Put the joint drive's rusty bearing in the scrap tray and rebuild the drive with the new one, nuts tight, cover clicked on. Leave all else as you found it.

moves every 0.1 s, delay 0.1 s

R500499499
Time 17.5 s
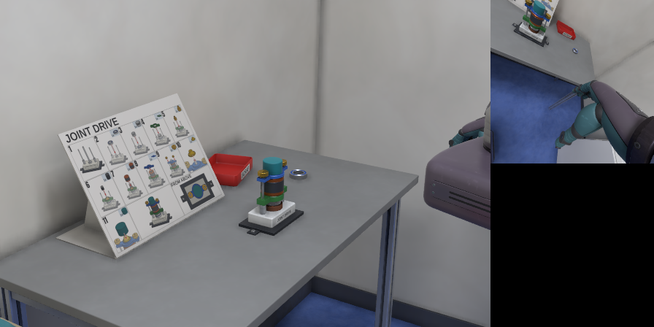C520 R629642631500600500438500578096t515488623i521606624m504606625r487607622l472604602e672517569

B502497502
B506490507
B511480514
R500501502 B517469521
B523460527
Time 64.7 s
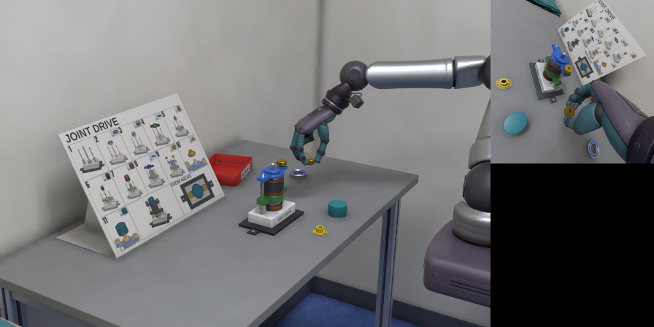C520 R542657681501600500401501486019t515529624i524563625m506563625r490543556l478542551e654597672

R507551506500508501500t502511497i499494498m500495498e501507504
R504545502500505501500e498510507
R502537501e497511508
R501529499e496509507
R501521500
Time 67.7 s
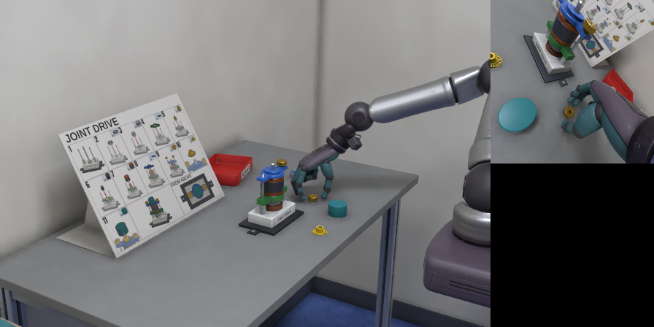C520 R544681683500600500400500496041t515519624i524575625m506575625r490540563l478540556e654600674

Rr500500502
Rr500500502l500500502
R500496499
R500491499
R500480499
R501467499500501500500
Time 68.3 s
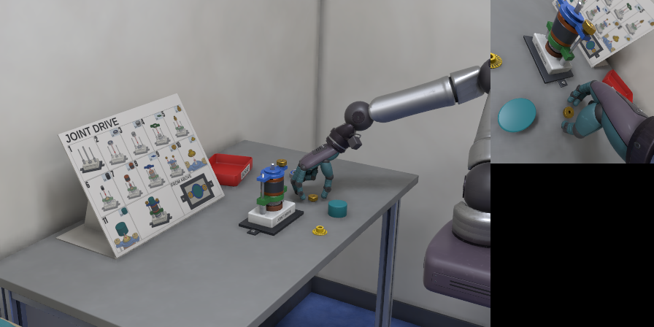C520 R544680683500600500400500496041t515518624i524575625m506575625r490540566l479539559e654600674

R500453498500503500500
R498442497500505500500e504475480
R495438494500511500500e499466473
R491439491500517500500e493456464
R488450486500526500500e483445451
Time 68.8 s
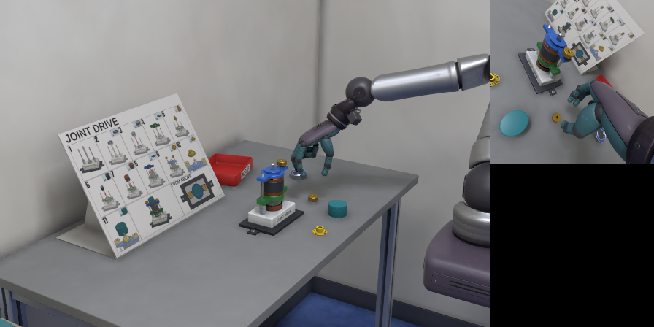C520 R543662683500600500400500502041t515518624i524575625m506575625r490540566l478539559e656592667

R484464483500533500500e471438437
R481478480500539499500e458437426
R479485479500542499500e448444420
R479487479500543500500e446456423
R480487480501543501500e450470436
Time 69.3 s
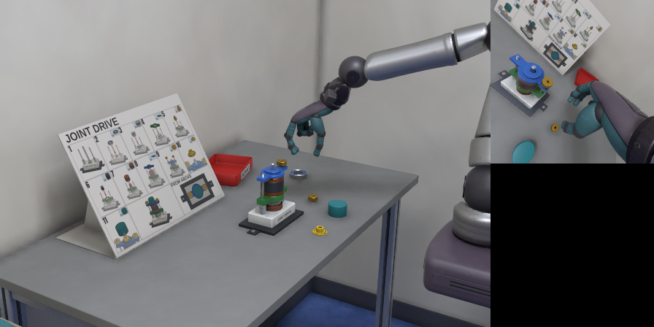C520 R537648676501600499411501546041t515518624i524575625m506575625r490540566l478539559e643568643

R480486480501543501500e457484457
R480485480501544501500e462494480
R480487481501543501500
R481489482501541500500
R484496484501536500500
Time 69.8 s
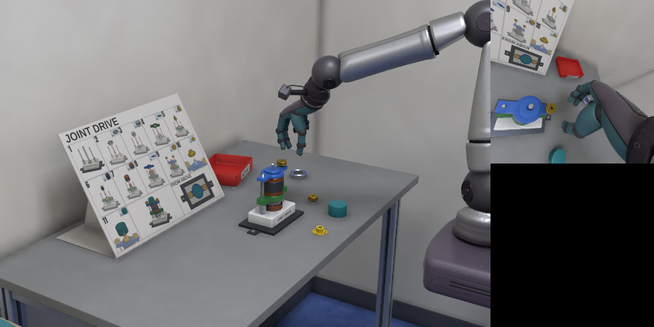C520 R528642668500600499454501589041t515518624i524575625m506575625r490540566l478539559e625560626

R486503486501531500500
R491511490500522500500
R495518494500513500500
R498520497500506500500
R500517499
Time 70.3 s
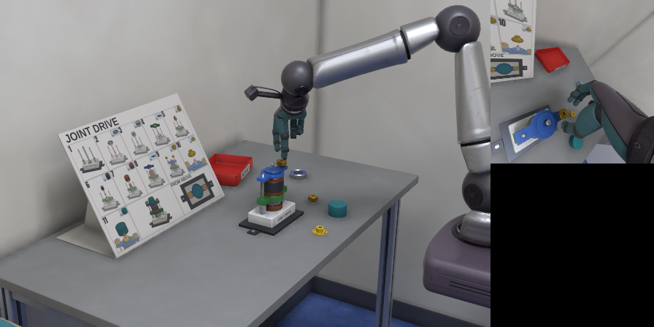C520 R522644663500600500492500600041t515518624i524575625m506575625r490540566l478539559e611564631

R501511499500501500500
hold
hold
hold
hold
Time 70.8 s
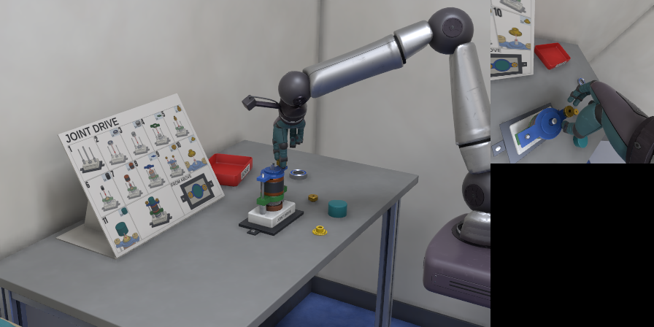C520 R522649663500600500495500600041t515518624i524575625m506575625r490540566l478539559e609565633

hold
hold
R501499501
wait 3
R502500500t500507500i500493500m500493500
R502501500t500512500i500488500m500488500
Rt500512500i500488500m500488500e500502504
Rt500508500i500495500m500495500
Rt500505499i499497499m500497499
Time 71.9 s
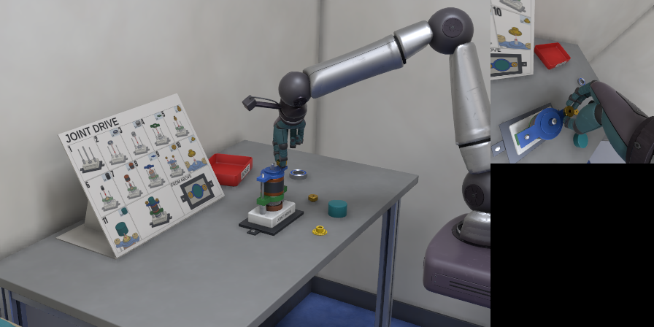C520 R522649663500600500495500600020t515529625i524564626m506564626r490540566l478539559e609565633

R501499500500496500500t501512496i499494498m500494497r500500497l500501498
R501500500500477500500t502520493i498490497m500490496l501500497
R501499500500455500500r500500497l501501497
R502499500500439500500t501520493i499489497m499489496r500500497l501501498e546490497
R502500500500433500500l501500498
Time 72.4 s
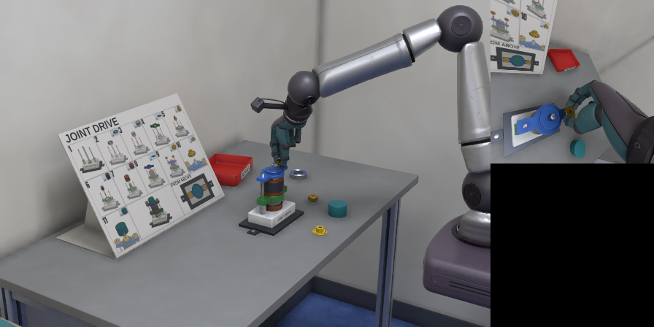C520 R522649663501600500466501594017t516531624i523563625m506563625r490540563l479540556e614564632

R501500500499432500500r500500497l500500498e546512539
R501500500499433501500l500500498
R501499500499434502500r500501497l500500498e543556593
R501498501499434502500
R501498501499445502500r500501498l500501498
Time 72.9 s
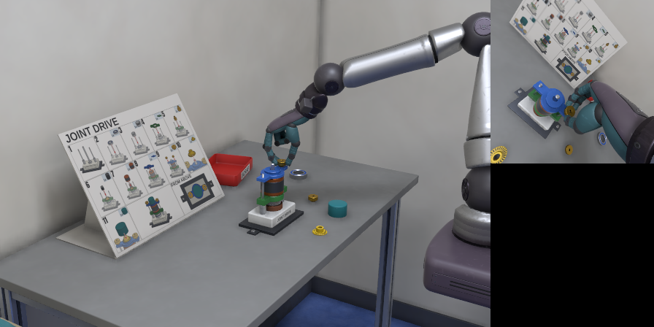C520 R522649663502600500404502528016t515531624i524562625m505563625r490541559l479540553e632570648

R501498501499465502500
hold
R501499499m500491496r500501499l500501499
hold
hold
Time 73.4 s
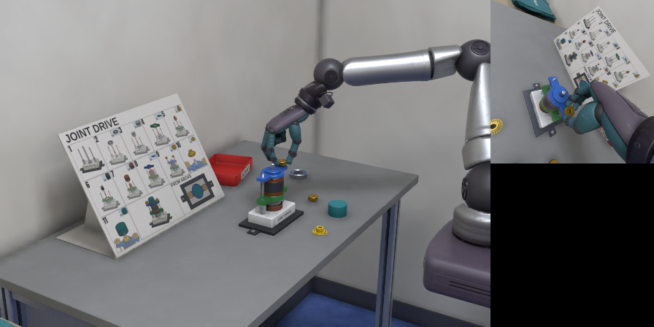C520 R522649663500600500401500488016t516531624i525562625m505562625r490542557l478542551e637589670

Rr499501499
hold
hold
R500499499
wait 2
R501499499500519500500t500515495i498493497m500493497
R501499498500538499500t500505499i499498499m500498499e493445445
R501499498501554499500t500499500i500501500m500501500
R499499500501556500500t501497500i500503500m500503500
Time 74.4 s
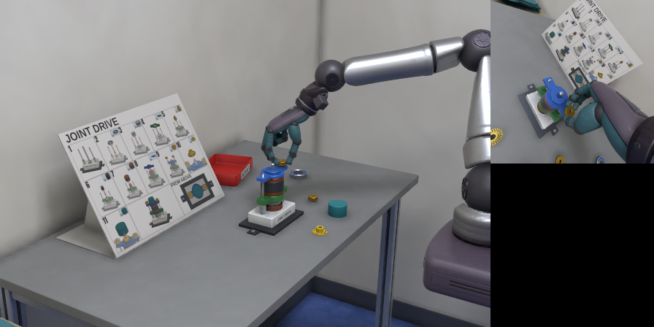C520 R522649663501600500401501512018t515530624i524562625m505564625r490543556l478542551e637582664

R491498506501542501500t501495500i500505500m500504500
R483497513t501483500i501519500m500516500r500500503l501498502e473489479
R484497518t501481499i500517500m500516500r500499504l500499503
R490499520t501486499i499512500m501511500r500498507l501498506
R494499518t500494499i499503500r500499504l500499504
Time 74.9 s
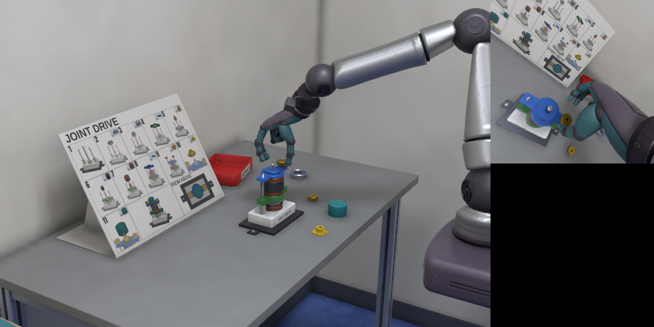C520 R518649667500600500416500554058t516507624i525580625m505580625r490542559l478541553e626567643

R493499516t499501500r500501503
R489499512t498505500r500500502l500500502
R486500507t499508500
R487500497t501510500r500500502
R490499490t504510500r500500502l501500501
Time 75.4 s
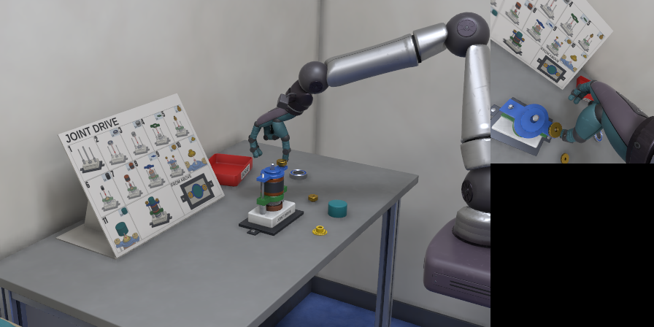C520 R514649672501600500416500554062t511504624i524581625m506581625r490541564l478539558e623570648

R493499483t505510500l501500501
R496499481t508507501r500499501
R500500479t510503501
R505500481t509497501
R511501487t506493501e507495493
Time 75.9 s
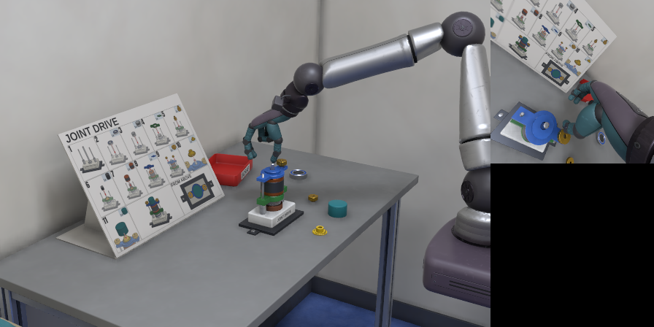C520 R511649667500600500416500554045t516521623i524581625m506581625r490541566l479539559e620569646

R515500494t503491501e511496494
R515500501t498496501e512497497
R514500507t495495500e511499499
R510500513t493497500e508501504
R507499518t492498500e505504508
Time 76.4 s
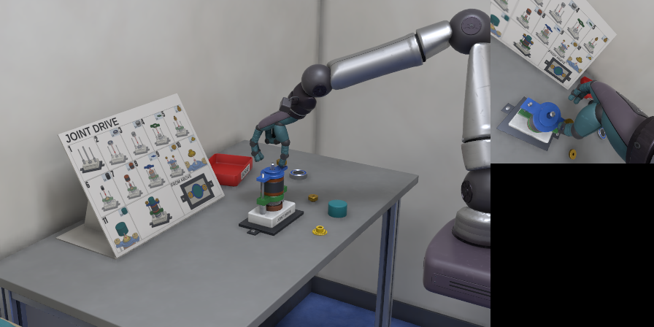C520 R516649665500600500416500554054t522512625i524581625m506581625r490540566l479539559e624567643

R501499520500500500500t489501500e501506512
R495499519t489507500
R489500514t490512499
R486500507t497513499
R487500497t501508500
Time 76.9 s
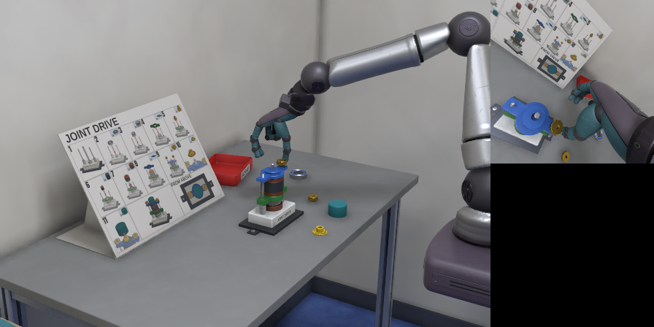C520 R515649672500600500416500555055t510511624i524581625m506581625r490540566l479539559e624569647

R491499491t504501501
R495499485t505498501
R497499483
R501499481t506495500
R506500482t507492500
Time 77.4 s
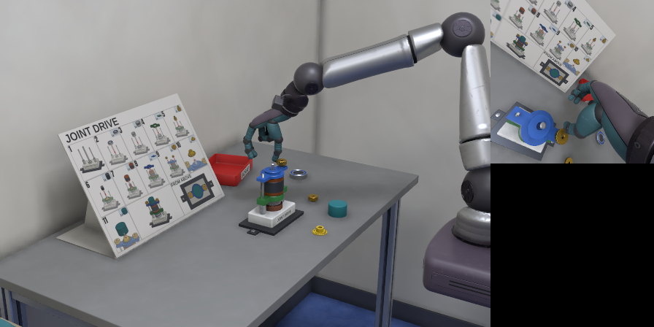C520 R511649668500600500416500554046t511520624i524581625m506581625r490540566l479539559e620570647

R512500488t506489501
R516500494t503487501
R516500502t499489500
R514499507t498494500
R510500513t496497500e508503507
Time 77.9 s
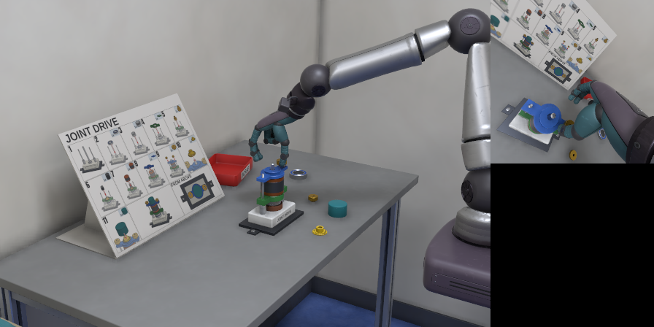C520 R515649665500600500416500554058t519508624i524581625m506581625r490540566l479539559e623567643

R506499516t496501500
R500499518t495504500
R494499516t496507500
R489499512t496510500
R485500506t499512500
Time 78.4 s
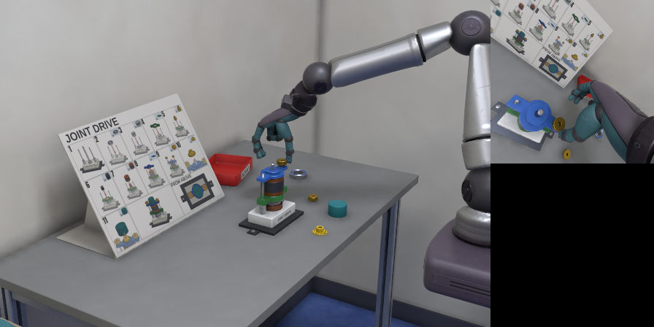C520 R516649671500600500416500554063t513503624i524581625m506581625r490540566l479539559e625569646

R486499498t501513500
R489499490t504511500
R494499484
R497499482t504502500
R501499483t503498500
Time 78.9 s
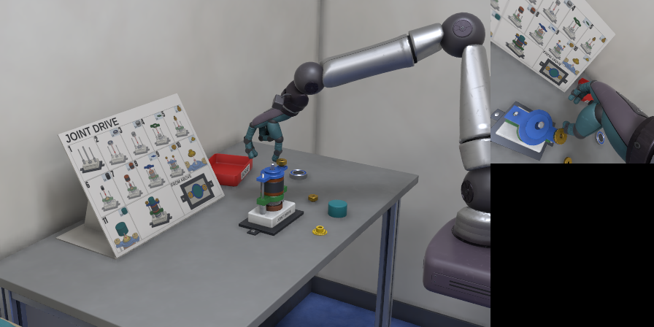C520 R512649669500600500416500554046t513520624i524581625m506581625r490540566l479539559e621570647

R506500485t503495501
R511500489t503492501
R515500494t502490501
R516500501t500488501
R515500508t497488501e511500501
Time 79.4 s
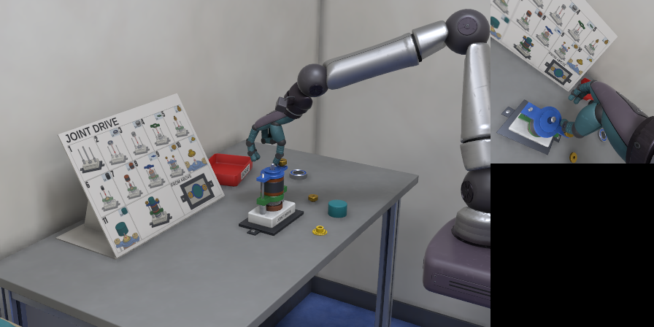C520 R514648664500600500416500554047t520519624i524581625m506581625r490540566l479539559e622568643

R512500514t495490500e509503507
R507500519t493493500
R501500520t491498499
R495499518t491503500
R490499513t493509500
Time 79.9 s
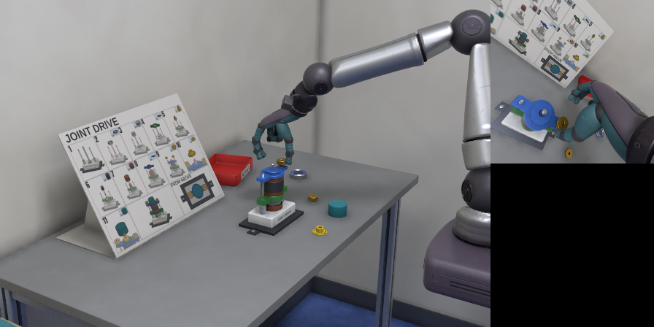C520 R517649669500600500416500554065t516501624i524581625m506581625r490540566l479539559e625568645

R486499507t497511500
R487499499t500512500
R490499491t503510500
R494499485t504507500
R497499483t505503500
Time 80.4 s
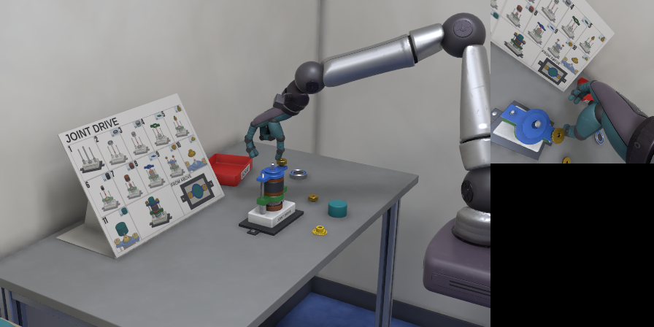C520 R512649670500600500416500554050t510516624i524581625m506581625r490540566l479539559e621570648

R501500483t506499501
R506500484t506495501
R512501488t506492501
R515501494t504490501
R516500501t501489501
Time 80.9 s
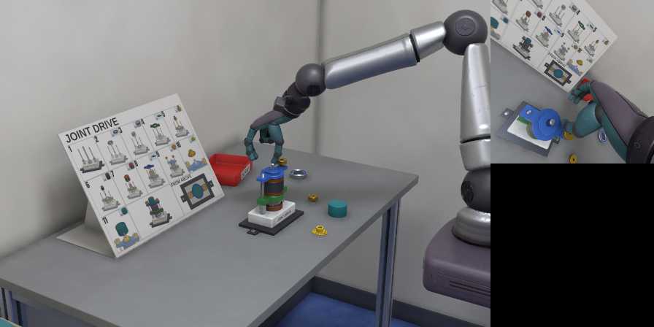C520 R513648664500600500416500554046t518520624i524581625m506581625r490540566l479539559e621568644

R516500506t498489501e512499499
R519500503t496491500e514497496
R521500497t494493500e516495491
R517500494t493497500
R510499495t497503500
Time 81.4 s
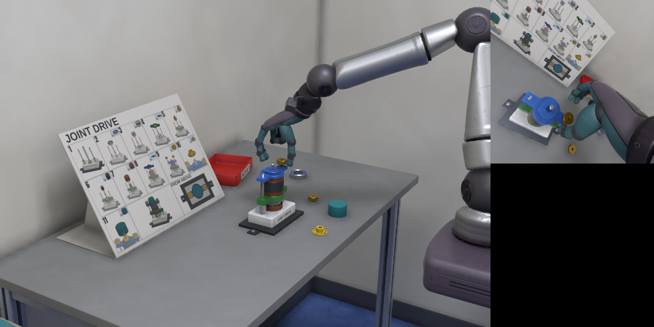C520 R520649664500600500416500554058t517508625i524581625m506581625r490540566l479539559e626566641

Rt499505500
hold
Rt500503500
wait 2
R493499505
R487499510
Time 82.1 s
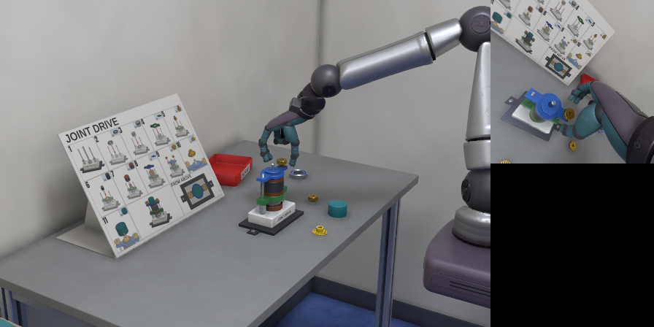C520 R521649663500600500416500554053t515512625i524581625m506581625r490540566l479539559e628565640

R487499515
R493500517
R495499518
R493499517t499509500
R488499513t499512500
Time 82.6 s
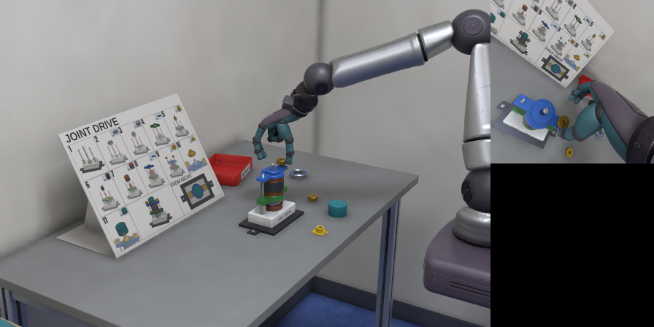C520 R517649668501600500416501554062t515504624i524581625m506581625r490540566l479539559e625568645

R486500506t502514499
R487500497t504512499
R490499489t504507499
R494499485t502500500
R497499483t502497501e496497495
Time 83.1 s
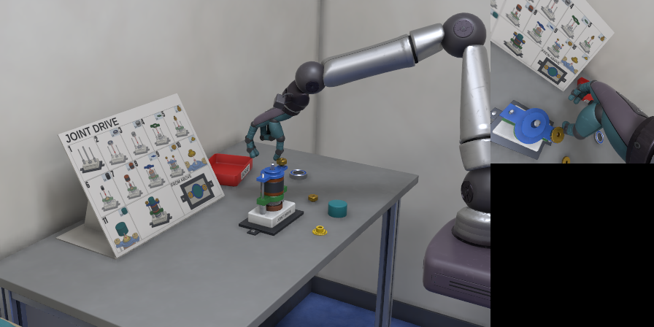C520 R512649671500600500416500554047t515519623i524581625m506581625r490540566l479539559e621570647

R502500484t501495501e500497495
R507500485t502493501
R512500489t501491501
R515500494t500490501
R516500501t498489501
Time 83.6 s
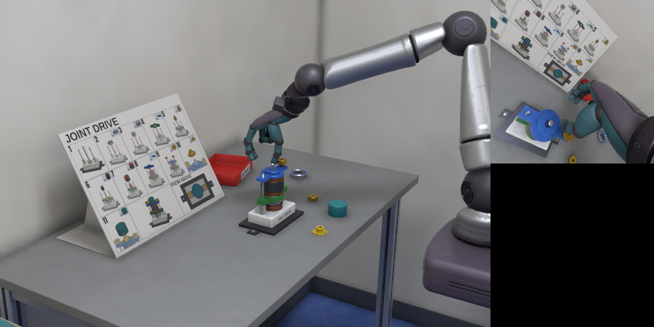C520 R512648665500600500416500554046t518520624i524581625m506581625r490540566l479539559e621568645

R515500508t496490500
R512500514t495492500
R507499518t493495500
R501499519t492500500
R495499518t492505500
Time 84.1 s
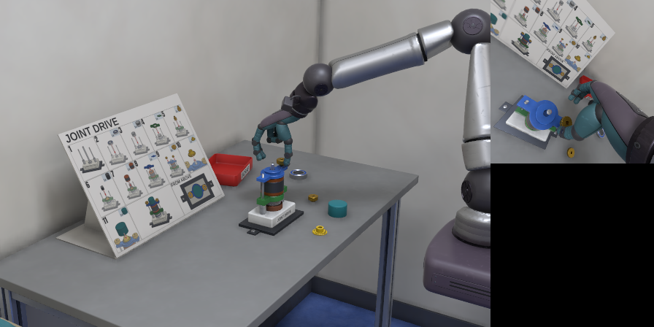C520 R517649667500600500416500554062t519504625i524581625m506581625r490540566l479539559e625567643

R490499513t494509500
R486500507t498511500
R487500498t502511500
R491499491t503508499
R495499485t505505499
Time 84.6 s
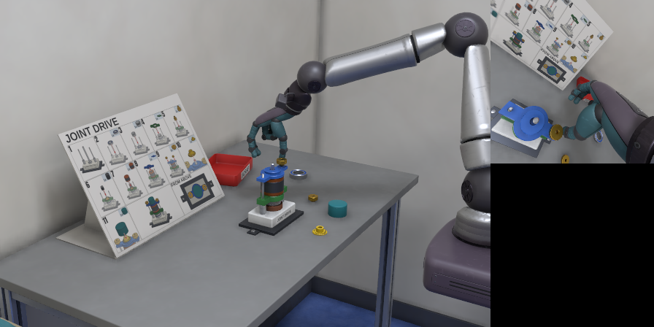C520 R513649672500600500416500554054t509512624i524581625m506581625r490540566l479539559e622570648

R497498483e496497495
R501499482t506498501e499496494
R506500483t507494501e503495493
R512501488t506491502
R515500493t504489501
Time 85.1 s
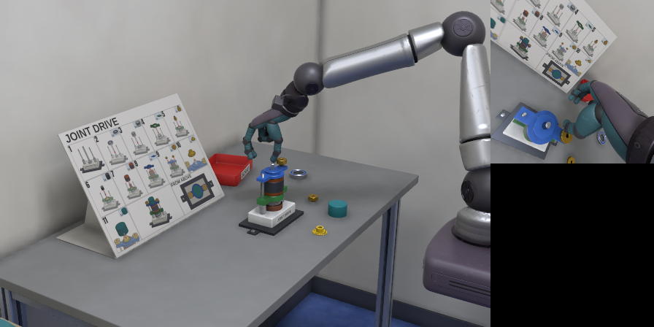C520 R511648666500600500416500554044t515522623i524581625m506581625r490540566l479539559e620569645

R513498493t500489501
R510495492t498491500
R506490493500502500500t497496500
R505487495500505500500t497501500
R509489499500514500500t497503500
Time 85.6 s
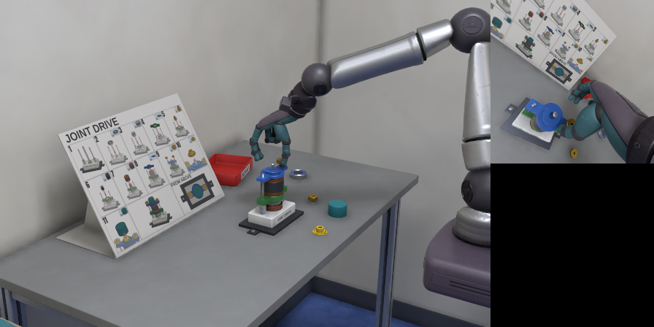C520 R515647662500600500416500555057t518509624i524581625m506581625r490540566l479539559e624566641

R513493501500524500500
R517497502500532500500
R517499502500536500500t500501500e490492475
R514501502500539500500e484498487
R508504501500541500500e476504499
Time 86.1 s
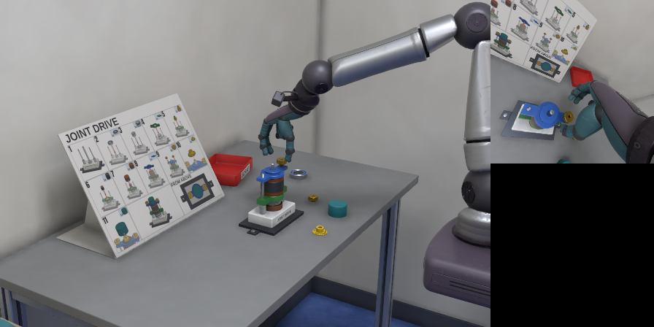C520 R520645662500600500438500578054t515512624i524581625m506581625r490540566l479539559e622562631

R504506501501545500500e466508507
R501508500501546499500e460512512
R501507500501541499500e462513512
R501506499501532499500
R502504499500520500500
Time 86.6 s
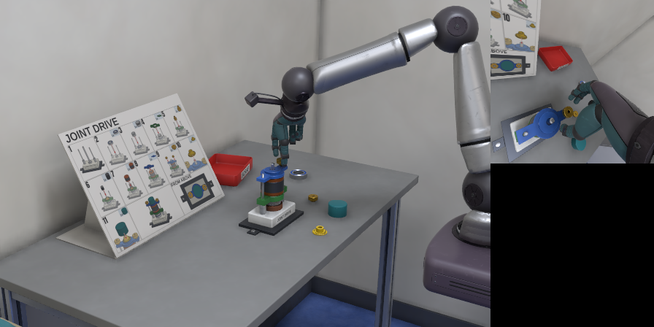C520 R522647663500600500494500600054t515512624i524581625m506581625r490540566l479539559e610565632

R502502499500510500500
R501500500
hold
hold
hold
